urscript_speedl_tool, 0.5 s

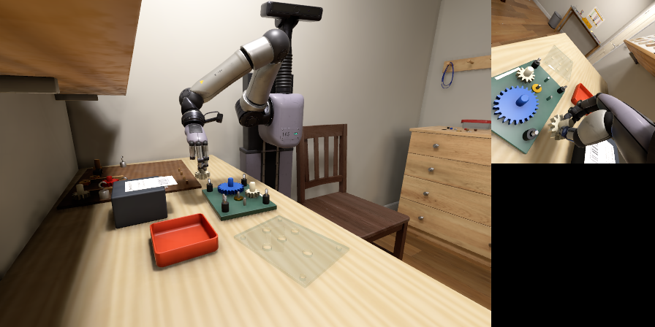R -121 162 605, -1 100 0, 28 1 -96, 9, tips 13 28 104, 20 50 105, 6 50 106, -8 37 47. Base. Camera 1043, 0 25 97, 100 0 0

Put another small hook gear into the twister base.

speedl(in_tool([0.130, 0.159, 0.011, -0.01, 0.01, -0.61]), a=5)
rq_move(255)
set_thumb([-0.002, -0.003, 0.002])
set_index([0.002, 0.000, 0.002])
set_middle([0.000, 0.000, 0.000])
set_ring([0.000, 0.000, 0.000])
set_base([0.000, 0.000, 0.000])
